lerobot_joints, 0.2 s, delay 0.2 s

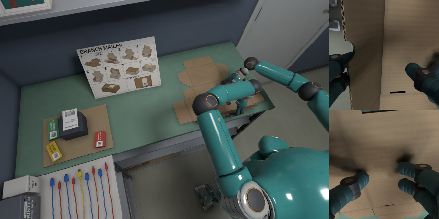R joints 76 35 -64 59 104 -74 -146, 554 -60 24, -10 48 -87, -99 0 12, 34, tips 0 -27 146, 12 24 146, -12 25 146. L joints 104 27 -92 91 93 -72 -96, 430 -44 66, 10 0 -100, 100 -1 10, 54, tips 0 35 145, 12 -36 147, -12 -36 147. Torso joints 486. Base. Camera 93 478 959, 43 -15 -89, -30 -95 1
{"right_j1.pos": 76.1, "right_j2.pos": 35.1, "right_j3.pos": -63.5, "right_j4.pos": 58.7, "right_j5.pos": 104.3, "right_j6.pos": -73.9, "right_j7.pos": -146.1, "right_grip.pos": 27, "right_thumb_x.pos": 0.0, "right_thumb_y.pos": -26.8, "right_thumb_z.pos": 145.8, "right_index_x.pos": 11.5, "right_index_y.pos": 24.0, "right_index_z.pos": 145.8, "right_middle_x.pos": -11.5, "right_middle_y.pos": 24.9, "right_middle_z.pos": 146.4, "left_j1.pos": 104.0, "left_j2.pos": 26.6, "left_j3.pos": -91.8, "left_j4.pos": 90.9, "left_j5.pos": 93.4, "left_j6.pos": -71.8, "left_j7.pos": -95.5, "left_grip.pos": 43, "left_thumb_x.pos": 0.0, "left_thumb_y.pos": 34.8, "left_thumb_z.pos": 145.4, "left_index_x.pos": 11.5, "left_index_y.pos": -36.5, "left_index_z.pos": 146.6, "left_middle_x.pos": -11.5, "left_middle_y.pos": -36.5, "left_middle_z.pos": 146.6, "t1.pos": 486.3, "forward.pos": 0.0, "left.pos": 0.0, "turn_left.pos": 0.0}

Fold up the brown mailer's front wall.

{"right_j1.pos": 75.7, "right_j2.pos": 34.7, "right_j3.pos": -63.9, "right_j4.pos": 58.1, "right_j5.pos": 104.0, "right_j6.pos": -73.8, "right_j7.pos": -146.6, "right_grip.pos": 32, "right_thumb_x.pos": 0.0, "right_thumb_y.pos": -31.4, "right_thumb_z.pos": 147.0, "right_index_x.pos": 11.5, "right_index_y.pos": 28.1, "right_index_z.pos": 147.9, "right_middle_x.pos": -11.5, "right_middle_y.pos": 25.3, "right_middle_z.pos": 146.5, "left_j1.pos": 102.1, "left_j2.pos": 24.8, "left_j3.pos": -89.6, "left_j4.pos": 80.6, "left_j5.pos": 99.3, "left_j6.pos": -75.1, "left_j7.pos": -105.8, "left_grip.pos": 29, "left_thumb_x.pos": 0.0, "left_thumb_y.pos": 34.9, "left_thumb_z.pos": 145.3, "left_index_x.pos": 11.5, "left_index_y.pos": -29.5, "left_index_z.pos": 145.6, "left_middle_x.pos": -11.5, "left_middle_y.pos": -29.2, "left_middle_z.pos": 145.5, "t1.pos": 485.5, "forward.pos": 0.0, "left.pos": 0.0, "turn_left.pos": 0.0}
